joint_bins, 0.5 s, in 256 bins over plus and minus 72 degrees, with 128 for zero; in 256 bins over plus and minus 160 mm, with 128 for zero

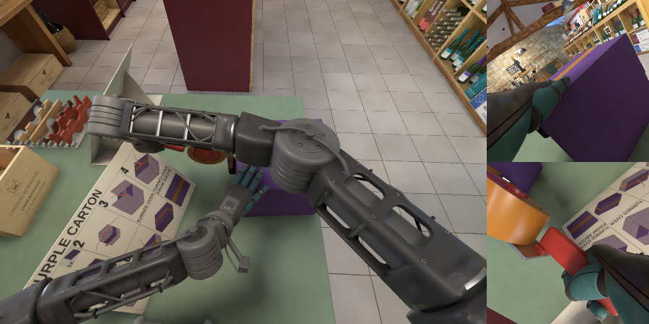R joints 85 -3 -86 53 56 -83 -96, 703 15 273, 84 -36 -41, -35 23 -91, 0, tips 33 78 87, 20 98 125, 6 43 80, -7 21 69. L joints 68 26 -94 120 16 -52 64, 418 -125 187, 23 -27 -93, -61 71 -36, 29, tips 55 -104 74, 27 -143 97, 4 -153 102, -18 -144 98. Torso joints 362. Base. Head -25 58. Camera 223 -29 752, 48 -22 -85, -42 -91 0

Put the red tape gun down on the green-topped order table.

125 157 139 171 122 143 149 0 128 128 128 128 128 128 128 128 128 128 128 128 128 128 128 128 128 128 128 38 128 128 128 128 127 127 128 127 129 128 128 128 128 128 128 128 128 128
